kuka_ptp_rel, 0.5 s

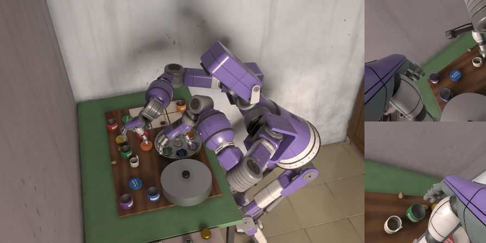R joints 130 21 -86 90 59 -101 94, 606 -55 148, 0 0 -100, 87 -50 0, 93, tips 15 -8 124, 23 98 126, 6 102 125, -10 40 66. L joints 151 55 -76 122 89 -98 66, 452 168 296, 0 0 -100, -100 0 0, 96, tips 15 12 123, 21 -106 124, 4 -106 125, -13 -107 122. Torso joints 327. Base. Camera 572 1262 1396, -10 -74 -67, -98 18 -5

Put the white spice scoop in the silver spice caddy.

R: PTP_REL {A1 -5.08, A2 -4.03, A3 -3.91, A4 -5.34, A5 -4.52, A6 5.20, A7 1.65}
R: GRIP(65.9)
R: SET_thumb({thumb_x 0.0, thumb_y 13.3, thumb_z 0.8})
R: SET_index({index_x 0.2, index_y -7.5, index_z 0.2})
R: SET_middle({middle_x -0.1, middle_y -8.0, middle_z 0.0})
R: SET_ring({ring_x 0.0, ring_y 0.0, ring_z -1.0})
L: PTP_REL {A1 -0.18, A2 0.06, A3 -0.10, A4 0.22, A5 -0.12, A6 0.12, A7 0.15}
SET_torso({t1 1.6})
